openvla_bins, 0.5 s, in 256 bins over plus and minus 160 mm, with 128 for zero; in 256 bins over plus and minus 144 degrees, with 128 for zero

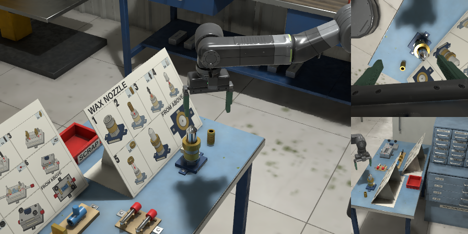R 92 -21 1509, 1 81 58, -99 10 -12, 110. Base. Camera 1083, -1 -81 -58

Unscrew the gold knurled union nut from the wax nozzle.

109 141 130 128 131 130 255 128 128 128
